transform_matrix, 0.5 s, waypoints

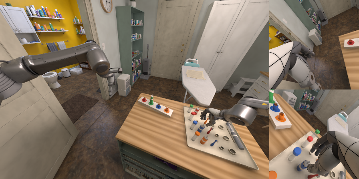R 488 -534 121, 2 0 -100, 98 -22 2, 35, tips 14 25 134, 26 77 136, 6 76 136, -11 43 71. L 638 92 337, 0 0 -100, -100 0 0, 104, tips 9 10 133, 25 -112 135, 6 -113 135, -11 -113 131. Base. Camera 143 -9 662, 82 -7 -57, -8 -100 0
right matrix: 0.221 0.975 0.018 0.488 0.975 -0.221 -0.003 -0.534 0.001 0.018 -1.000 0.121; gripper: 0.035; thumb: 0.014 0.025 0.134; index: 0.026 0.077 0.136; middle: 0.006 0.076 0.136; ring: -0.011 0.043 0.071
left matrix: 0.000 -1.000 -0.002 0.638 -1.000 0.000 0.001 0.092 -0.001 0.002 -1.000 0.337; gripper: 0.104; thumb: 0.009 0.010 0.133; index: 0.025 -0.112 0.135; middle: 0.006 -0.113 0.135; ring: -0.011 -0.113 0.131
base: 0.000 0.000 0.000

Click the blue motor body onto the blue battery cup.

right matrix: 0.223 0.975 0.015 0.487 0.975 -0.223 -0.004 -0.535 -0.001 0.016 -1.000 0.119; index: 0.026 0.076 0.136
left matrix: 0.000 -1.000 -0.001 0.639 -1.000 0.000 0.001 0.093 -0.001 0.001 -1.000 0.337
